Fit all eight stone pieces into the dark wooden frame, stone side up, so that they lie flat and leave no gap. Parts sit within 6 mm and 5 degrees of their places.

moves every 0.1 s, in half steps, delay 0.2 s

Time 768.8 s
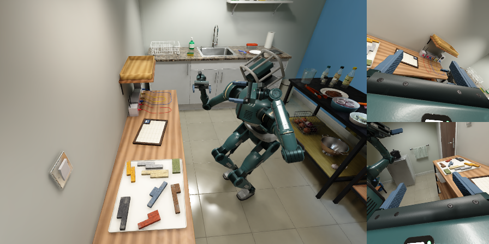C537 R533655556497507400400496503110e555723621 L564614479406506533529461588110e631661408

hold
R500496500 L500496500
R500484500e500484500 L500484500e500484500
R500470500e503470499 L500470500e503468499
R500458500e500458500 L500458500e500458500
R500450500e492450503 L500450500e493454501
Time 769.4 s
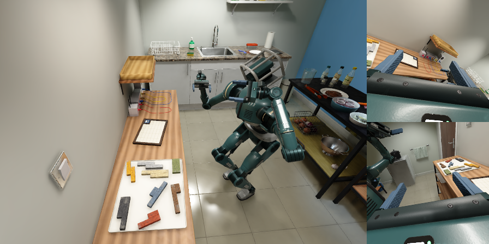C537 R533653556497507400400496503110e555722621 L564611479406506534529461588110e631660408

R500452500e495454502 L500452500e495456502
R500456500e497458501 L500456500e497458501
R500460500e500460500 L500460500e500460500
R500462500e502462501 L500462500e502460501
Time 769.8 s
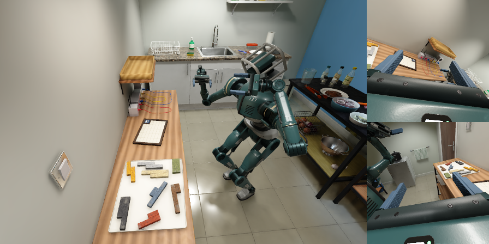C537 R533642556497507400400496503110e554712622 L564601479406506533529461588110e630650408

R500462500e502462501 L500462500e500460500
R500460500e501462498 L500460500e500462500
R500460500e501460498 L500460500e500460500
R500464500e504462500 L500464500e503462499
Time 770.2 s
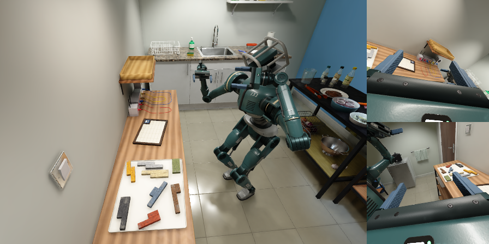C537 R533635556497507400400496503110e554703622 L564593479406506533529461588110e630641408

R500474500e511470496 L500472500e510468498
R500486500e508486497 L500486500
hold
hold
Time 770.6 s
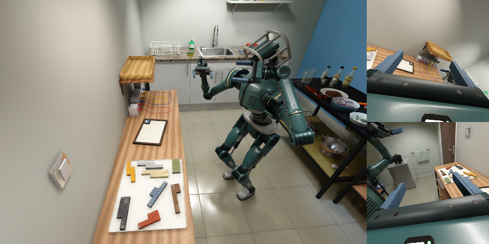C537 R533627556497507400400496503110e555695621 L564585479406506533529461588110e631633408

hold
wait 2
B501501500
B504504500
B507507501
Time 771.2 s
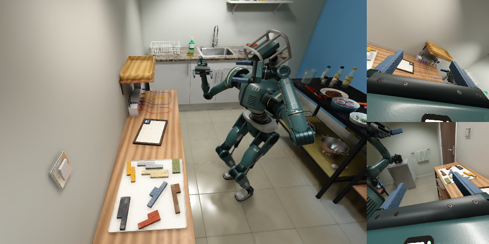C537 R533627556497507400400496503110e555695621 L564585479406506533529461588110e631633408

B510510501
B512514501
B515517501
B518520501
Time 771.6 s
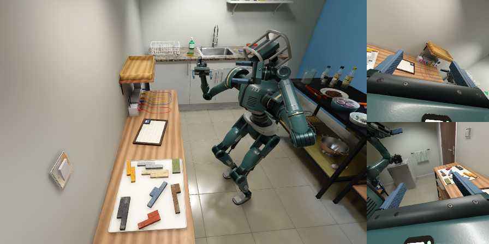C537 R531627552497507400400496502110e553695618 L562585476406506533528461588110e630633404

B521522501
B523524502
B525527502
B527530502
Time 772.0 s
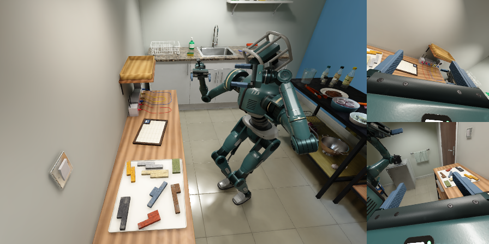C537 R528627541498507400400496502110e549695607 L559585465406506533528461588110e627633393

B529532502
B530533503
B532534503
B534536502
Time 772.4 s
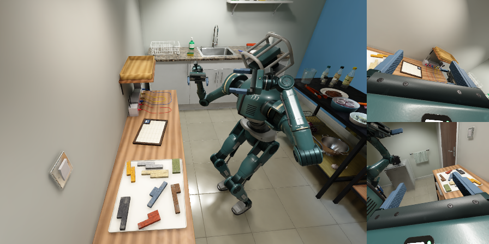C537 R522627524498507400400496501110e543695590 L553585448406506532528461588110e622633377

B535538502
B535538503
B535539503
B536539503
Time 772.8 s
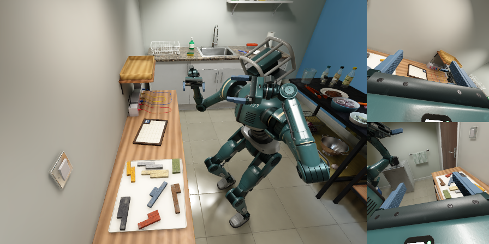C537 R514627503499507400400496501110e535695569 L546585427405506532527461588110e615633357

B536539503
B536539503
B536538502
B535537502
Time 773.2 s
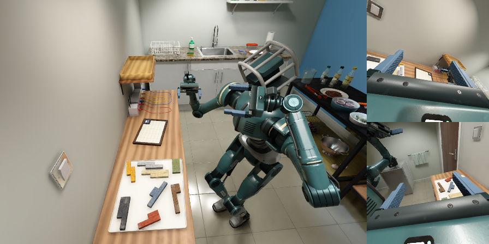C537 R507627480500507400400496500110e527695546 L539585404405506531526461588110e609633335

B534537502
B532536503
B531534503
B530532502
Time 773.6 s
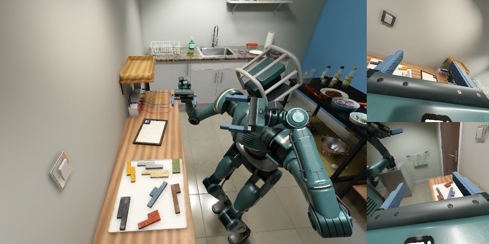C537 R499627458501507400400496499110e519695524 L532585383405506530525461589110e603633313

B528530502
B526528502
B523525502
B521523501
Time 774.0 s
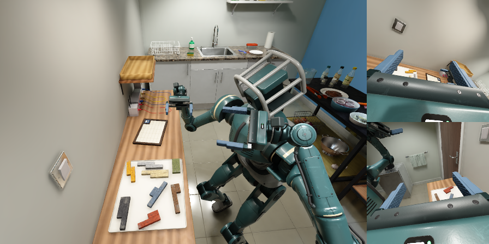C537 R493627438501507400400496498110e512695505 L527585363405506529525461589110e598633295

B519520501
B516518501
B513515502
B511512501
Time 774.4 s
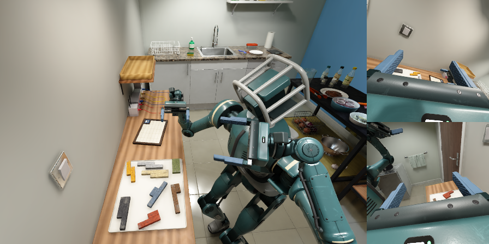C537 R489627425502507400400496498110e508695491 L523585350405506529524461589110e594633281

B508508501
B505505500
hold
hold
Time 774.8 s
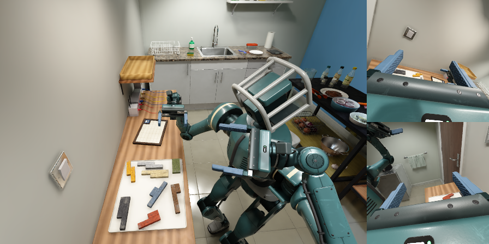C537 R487627417502507400400496497110e505695484 L521585342404506529524461589110e592633274

hold
hold
hold
hold
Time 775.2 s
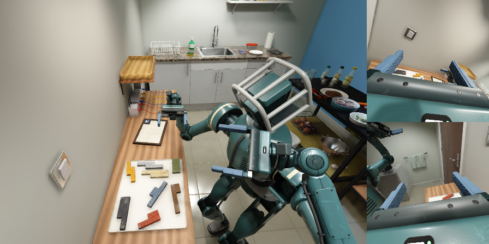C537 R487627417502507400400496498110e505695483 L521585342404506529524461589110e592633274

R501500498
R501500494502498501500
R502500486503496499500
R505502478503494499500
R508502471504492500500
R509504465507490499500
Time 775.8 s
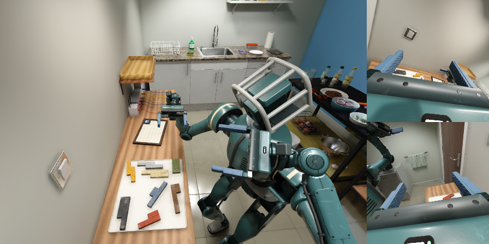C537 R487627415504508400400496496110e504694483 L521585342404506529524461589110e592633274

R511506459509490499500
R513508454511488500500
R516510448513488501500
R519514445515488500500
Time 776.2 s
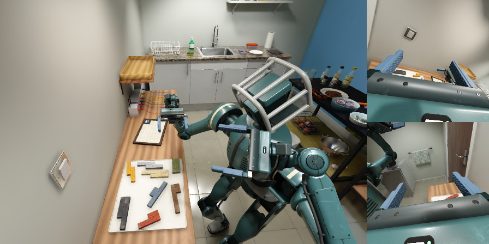C537 R489628408511513401401497489110e501691482 L521585342404506529524461589110e592633274

R522520444517486501500
R523524442519486502500e470468485
R525530441523488503500e470462489
R526536444524490504500e471460487
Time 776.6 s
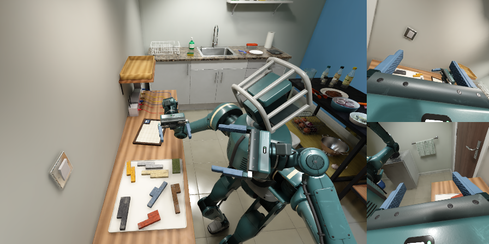C537 R493631396520524405402499479110e494686478 L521585342404506529524461589110e592633274

R525542446524490504500e472460488
R524548449526490505500e472458488
R521554455528492505500e474454489
R519560460530496506500e476452490
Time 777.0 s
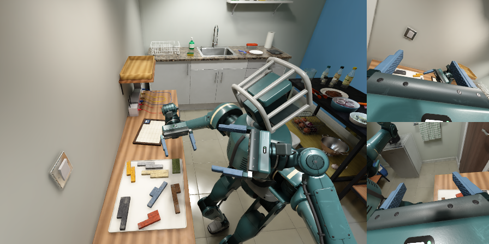C537 R498637385527539412404501471110e488677475 L521585342404506529524461589110e592633274

R513566469529498508500e480454496
R508568475529498508500e482454497
R503570484529500508500e485454496
R498570490529502508500e486456496
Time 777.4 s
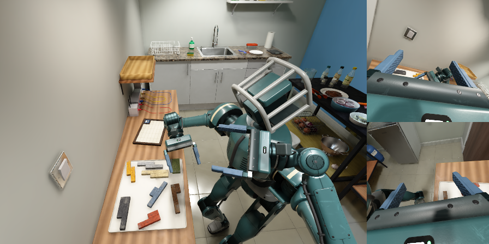C537 R502652374529560425406503467110e483667472 L521585342404506529524461589110e592633274

R492570499528502510500e488456497
R487568505528504510500e490458498
R483564510526504511500e493460497
R481560514524504510500e494464498
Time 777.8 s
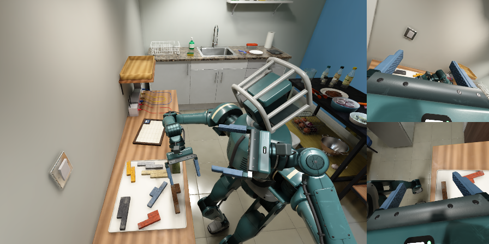C537 R502665371525575438405505468110e479657471 L521585342404506529524461589110e592633274

R478554517522506509500e496464500
R476548520520506509500e497464503
R477542523518506508500e498474504
R480536522515506506500e499478506
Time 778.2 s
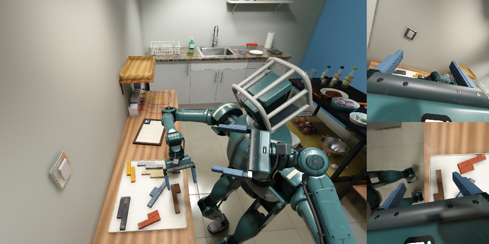C537 R498679374517587453404503472110e478649471 L521585342404506529524461589110e592633274

R481530518512506507500e499476502
R485524515511504505500e499484502
R488516512507502503500e500488500
R492510509506502502500
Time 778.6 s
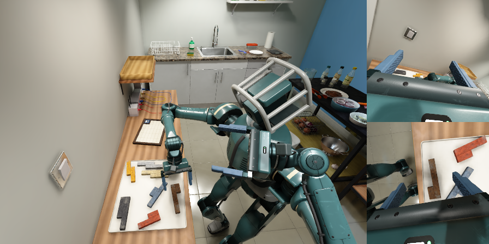C537 R493689379509593465403501477110e478644472 L521585342404506529524461589110e592633274

hold
hold
R500500500
hold
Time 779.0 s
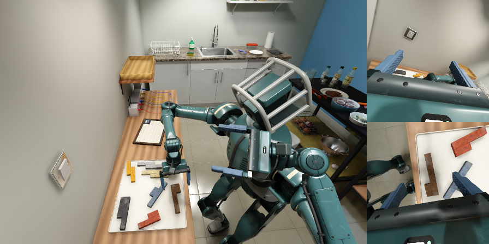C537 R491691381507595469402500479110e478642472 L521585342404506529524461589110e592633274

hold
R494514498500500500460
R490530498500500500460
R490550498497500501460
R494562498497500501460
R498554499500500500460
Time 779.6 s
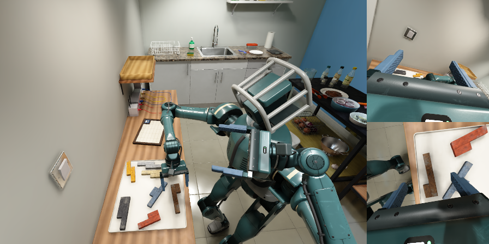C537 R490694380507595469402500479098e478644472 L521585342404506529524461589110e592633274

R500536500500500500461
R500516500
hold
hold
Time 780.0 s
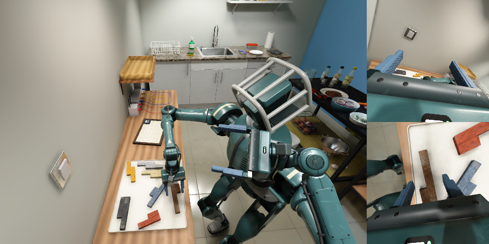C537 R489705380507594468402500479062e478649472 L521585342404506529524461589110e592633274

R500500500
R500502500
R500510500
R498522499
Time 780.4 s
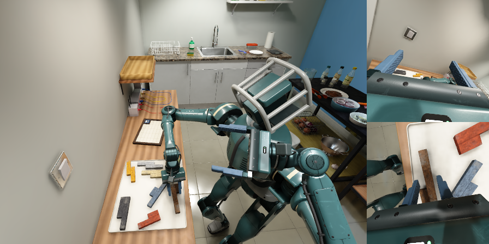C537 R489706380507594468402500479041e478649472 L521585342404506529524461589110e592633274

R498532499
R500536500498500499500
R502528501
R500518500
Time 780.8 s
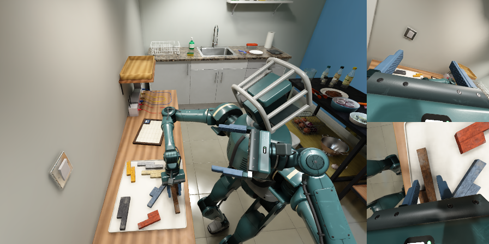C537 R489709380507594468402500479041e478652472 L521585342404506529524461589110e592633274

hold
R500502500
R500500500500500500474
hold
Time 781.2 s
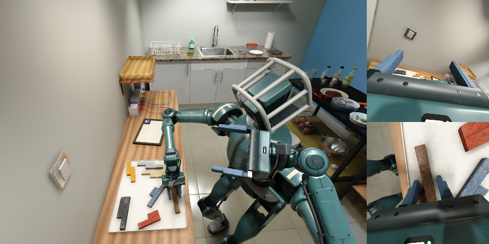C537 R489715380507594467402500479041e479654472 L521585342404506529524461589110e592633274

hold
hold
hold
hold
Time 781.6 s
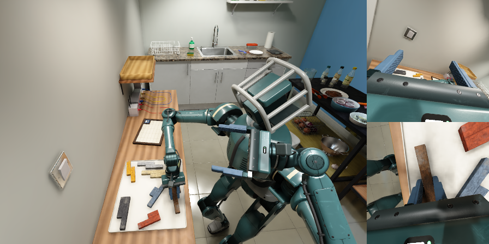C537 R489715380507594467402500479025e479654472 L521585342404506529524461589110e592633274

hold
R500500500500500500490
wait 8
R500486500
R499470502500502500500
R495456511500506500500e500472515
R492454525500512500500
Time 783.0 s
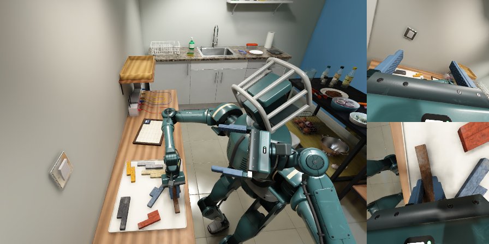C537 R489714380507594467402500479022e479654472 L521585342404506529524461589110e592633274

R488464538500520500500
R485478546500530500500
R483488545502536501500
R484494543502538501500
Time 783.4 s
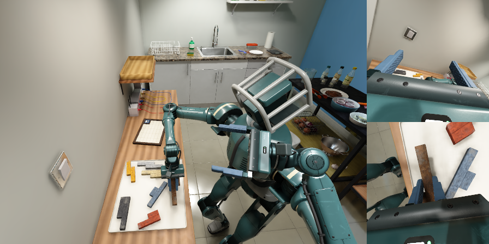C537 R487704386503594466400500491022e480648478 L521585342404506529524461589110e592633274

R485496541500538500500
R486498542501538498500
R486500542501538498500
R486500542502536501500
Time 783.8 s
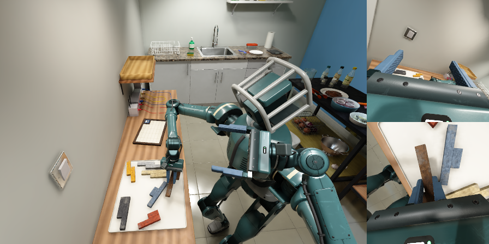C537 R484703394494594467401500516022e484647488 L521585342404506529524461589110e592633274

R486500542502536501500
R486500542500538500500
R486500542500538500500
R486500544502538501500
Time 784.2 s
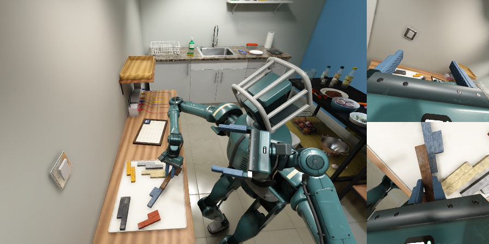C537 R480703405485594471412500547022e488647495 L521585342404506529524461589110e592633274

R486500544502538501500
R486498542500536500500
R486498542500536500500
R486500544500538500500e519490526
